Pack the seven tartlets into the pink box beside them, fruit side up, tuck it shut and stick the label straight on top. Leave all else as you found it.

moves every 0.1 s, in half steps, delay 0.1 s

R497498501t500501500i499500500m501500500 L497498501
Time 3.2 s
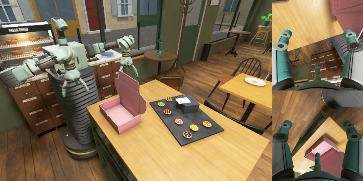C533 R404617440500600500569500573142t500418647i571541647m429541647e345575406 L483616493500600500431500427142t500582647i571459647m429459647e483569562

R492482507t500509500i492496500m508496500
R483458517t500512500i490494500m510494500
R464434534t500511500i491494500m509494500
R444424553t500508499i491495499m509495499
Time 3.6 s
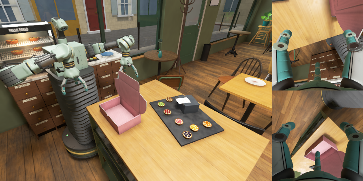C533 R402613441500600500569500573128t500428647i562536647m438536647e345574407 L483616492500600500431500427142t500582647i571459647m429459647e483569562

R433422563t500506500i491495500m509495500
R433424562t500505500i491495500m509495500
R450444545t500506500i490494500m510494500
R473470525t500507500i490494500m510494500
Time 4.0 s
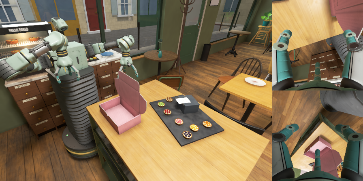C533 R391599452500600500569500573107t500436647i552530647m448530647e343565408 L482616493500600500431500427142t500582647i571459647m429459647e483569562

R491490509t500508500i490494500m510494500
Rt500508500i492495500m504498500
Rt500508500i496498500m504498500
Rt500508500i497498500m504498500
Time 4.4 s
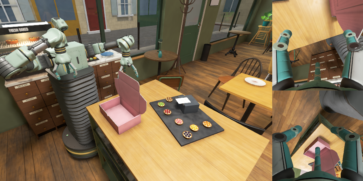C533 R389597454500600500569500573085t500445647i541524647m457525647e342563409 L483616492500600500431500427142t500582647i571459647m429459647e483569562

Rt500508500
Rt500503500i492495499m508495499
R496496503t500512498i481489495m520488495
R496496503t500505499i495497499m505497499
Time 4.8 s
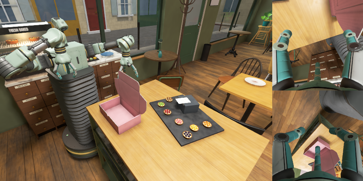C533 R389597454500600500569500573071t500453647i536521646m463521646e342563409 L483616493500600500431500427142t500582647i571459647m429459647e483569562

Rt500501500i506504501m494503501
Rt500496501
hold
Rm497502500
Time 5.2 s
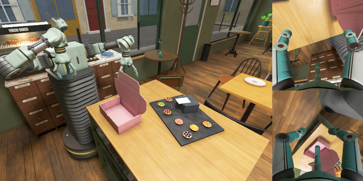C533 R389597454500600500569500573072t500456647i538522647m462522647e342563409 L483616493500600500431500427142t500582647i571459647m429459647e483569562

hold
B502504500
B504511501
B507520502
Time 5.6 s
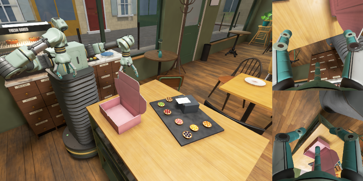C533 R389597454500600500569500573073t500456647i539523647m461522647e343563409 L483616493500600500431500427142t500582647i571459647m429459647e483569562

B510527503
B514534504
B516541505
L501498503 B518548505
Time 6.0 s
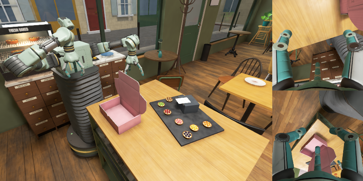C533 R405597461500600500568500574074t500456647i539523647m461522647e359563416 L498616501500600500432500426142t500582647i571459647m429459647e497569571

B520553505
R497496505 B522557506
B523561507
B524564507
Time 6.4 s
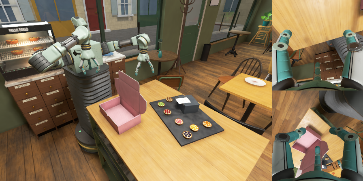C533 R429597473500600500567500575074t500456647i539523647m461522647e384563427 L521616515500600500434500425142t500582647i571459647m429459647e519569585

B525567507
B526568507
B526569508
B526568508
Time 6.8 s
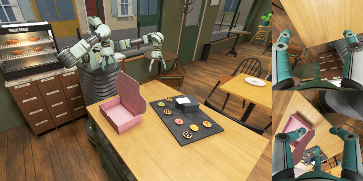C533 R454596487500600500565500576074t500456647i539523647m461522647e406563438 L546616530500600500435500424142t500582647i571459647m429459647e539569597

B526567507
B525565507
B523562507
B522558506
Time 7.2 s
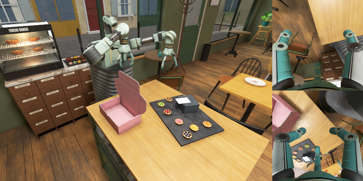C533 R482596502499600500564500577074t500456647i539523647m461522647e435563452 L573616547500600500437500423142t500582647i571459647m429459647e565569615

B520553505
B518548505
B516542505
B514535504
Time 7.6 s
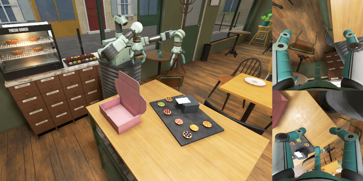C533 R504596515499600500562500578074t500456647i539523647m461522647e458563464 L594616561500600500438500422142t500582647i571459647m429459647e586569629

B511528503
B508521502
B505513501
hold
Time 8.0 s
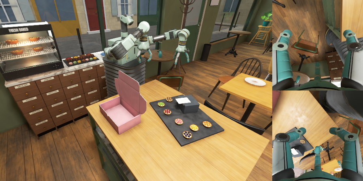C533 R515596522499600500562501579074t500456647i539523647m461522647e472563472 L605616569500600500438500421142t500582647i571459647m429459647e598569637

hold
hold
Re496490503 B500500500
Re484470506
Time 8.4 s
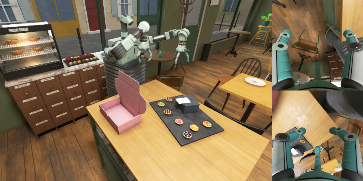C533 R514596521500600500562500579074t500456647i539523647m461522647e472563472 L604616568500600500438500421142t500582647i571459647m429459647e598569638

Re470454508
Re464444512
Re462442515
Re462438520
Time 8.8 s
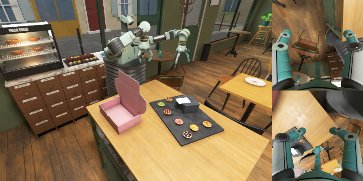C533 R515597521499600500562501579074t500456647i539523647m461522647e468556473 L605616569500600500438500421142t500582647i571459647m429459647e598569638

Re464436525
Re466436530
Re469436534
Re471436539
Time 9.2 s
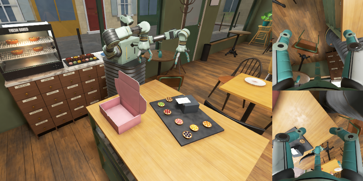C533 R515597521499600500562500579074t500456647i539523647m461522647e459541479 L605616568500600500438500421142t500582647i571459647m429459647e598569638

Re473436543
Re477438549
Re480438552
Re482438558
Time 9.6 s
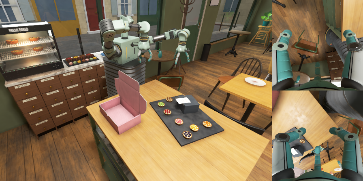C533 R515597521499600500562500579074t500456647i539523647m461522647e455532485 L605616568500600500438500421142t500582647i571459647m429459647e598569638

Re489450548
hold
hold
hold
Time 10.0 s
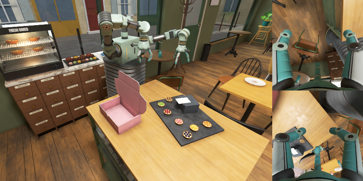C533 R515596521500600500562500579074t500456647i539523647m461522647e452522494 L605616569500600500438500421142t500582647i571459647m429459647e598569638

R508504479e511516485
R519512460500498500500e519532469
R528534440500488500500e526546459
R532552436500476500500
